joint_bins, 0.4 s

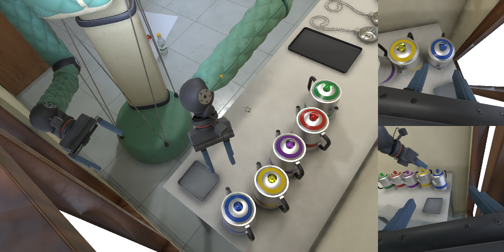R joints 3 -5 -18 118 42 -64 137, 667 116 282, 49 82 -30, 86 -51 5, 110. L joints 36 65 -55 116 29 -68 69, 742 431 235, 60 17 -78, 27 -96 0, 50. Torso joints 902. Camera 1045 438 981, -51 -10 -86, 9 98 -16

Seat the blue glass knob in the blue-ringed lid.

128 128 128 128 128 128 128 255 124 133 129 140 126 123 134 117 128
